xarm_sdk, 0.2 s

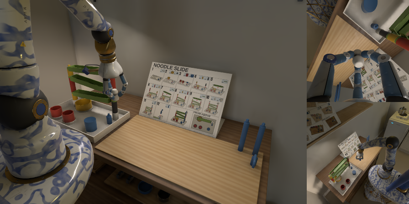R 423 29 217, 15 2 -99, 98 11 15, 21, tips 0 -19 146, 16 9 146, -16 9 145. Base. Camera -151 -484 554, 78 45 -44, 50 -87 0
arm.set_servo_cartesian([422.7, 29.1, 217.4, 171.1, -0.3, 96.6])
arm.set_gripper_position(127)
arm.move_thumb(0.0, -18.8, 145.5)
arm.move_index(16.1, 8.8, 145.7)
arm.move_middle(-16.5, 8.7, 145.5)
base.move(0.0, 0.0, 0.0)

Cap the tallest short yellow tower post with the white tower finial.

arm.set_servo_cartesian([429.0, 82.4, 230.5, 171.4, -0.8, 98.6])
arm.set_gripper_position(37)
arm.move_thumb(0.0, -5.2, 139.2)
arm.move_index(-2.3, -1.7, 134.8)
arm.move_middle(2.3, -1.0, 135.0)
base.move(0.1, 0.2, 0.0)
